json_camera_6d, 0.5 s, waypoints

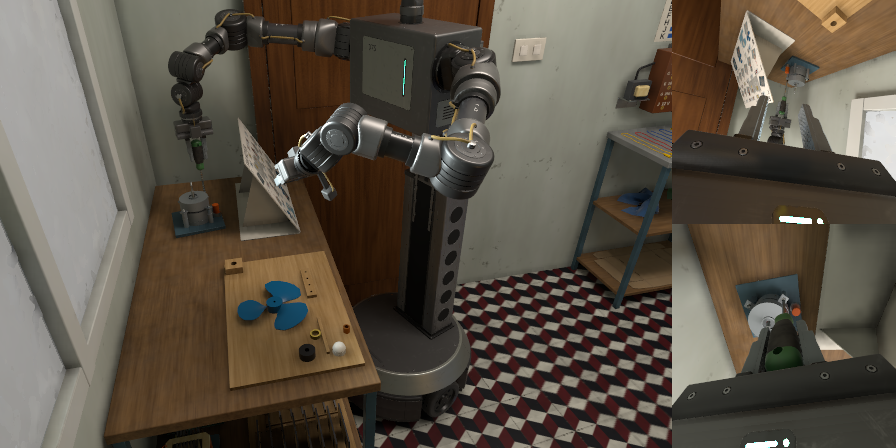R -447 -220 1575, 1 85 52, 91 -23 35, 33. L -117 -111 1183, -44 20 88, -82 30 -48, 40. Base. Camera 842, -2 -86 -52
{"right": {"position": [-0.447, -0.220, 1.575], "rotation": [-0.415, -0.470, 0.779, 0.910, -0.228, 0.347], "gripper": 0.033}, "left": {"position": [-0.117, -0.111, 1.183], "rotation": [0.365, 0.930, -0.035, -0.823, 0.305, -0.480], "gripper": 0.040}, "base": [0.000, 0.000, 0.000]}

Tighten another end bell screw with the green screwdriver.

{"right": {"position": [-0.448, -0.217, 1.576], "rotation": [-0.007, -0.516, 0.856, 1.000, -0.023, -0.005], "gripper": 0.020}, "left": {"position": [-0.118, -0.111, 1.183], "rotation": [0.364, 0.931, -0.035, -0.824, 0.304, -0.479], "gripper": 0.040}, "base": [0.000, 0.000, 0.000]}
